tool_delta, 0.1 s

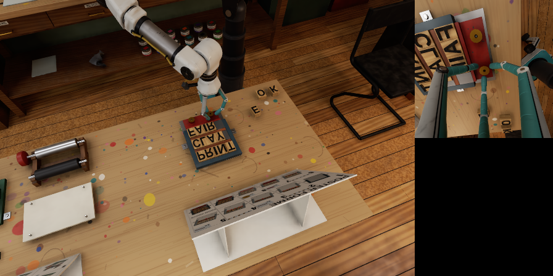R -8 809 642, 3 100 -1, 39 0 92, 32, tips 0 -22 199, 20 11 199, -19 11 199. Base. Camera 839, -2 84 54, 100 3 0

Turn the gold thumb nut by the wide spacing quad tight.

R501500500500500421501t500500500i500500500m499501501 B500500500
